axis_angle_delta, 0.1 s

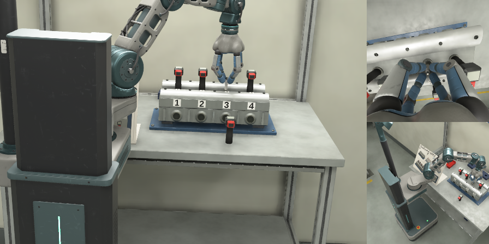R 541 -375 171, 0 -1 -100, -78 -63 0, 18, tips 0 -19 157, 18 0 158, 0 18 157, -19 0 157. Base. Camera -1333 -370 660, 94 7 -33, 9 -100 4

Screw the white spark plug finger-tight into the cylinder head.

position: 0.0 0.0 0.0; rotation: 0.00 0.02 1.00 28.0; gripper: 1.8; thumb: 0.0 0.0 0.0; index: 0.0 0.0 0.0; middle: 0.0 0.0 0.0; ring: 0.0 0.0 0.0
